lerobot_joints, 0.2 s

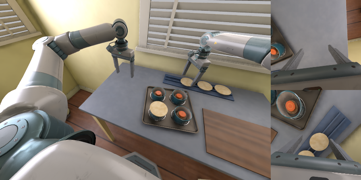R joints 102 12 -108 60 -71 83 -79, 748 -77 79, -1 1 -100, 82 57 -1, 111. L joints 94 57 -80 113 97 -101 56, 544 329 127, 0 0 -100, 0 100 0, 103. Torso joints 638. Base. Camera 128 37 502, 61 31 -73, 45 -89 0
{"right_j1.pos": 102.2, "right_j2.pos": 11.7, "right_j3.pos": -108.3, "right_j4.pos": 60.1, "right_j5.pos": -71.0, "right_j6.pos": 82.7, "right_j7.pos": -79.3, "right_grip.pos": 87, "left_j1.pos": 94.3, "left_j2.pos": 57.4, "left_j3.pos": -80.3, "left_j4.pos": 112.5, "left_j5.pos": 97.0, "left_j6.pos": -101.0, "left_j7.pos": 56.0, "left_grip.pos": 80, "t1.pos": 637.8, "forward.pos": 0.0, "left.pos": 0.0, "turn_left.pos": 0.0}

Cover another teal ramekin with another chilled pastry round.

{"right_j1.pos": 99.8, "right_j2.pos": 9.0, "right_j3.pos": -108.4, "right_j4.pos": 50.7, "right_j5.pos": -71.8, "right_j6.pos": 83.2, "right_j7.pos": -85.0, "right_grip.pos": 87, "left_j1.pos": 94.3, "left_j2.pos": 57.5, "left_j3.pos": -80.3, "left_j4.pos": 112.5, "left_j5.pos": 97.1, "left_j6.pos": -101.0, "left_j7.pos": 56.0, "left_grip.pos": 80, "t1.pos": 637.9, "forward.pos": 0.0, "left.pos": 0.0, "turn_left.pos": 0.0}
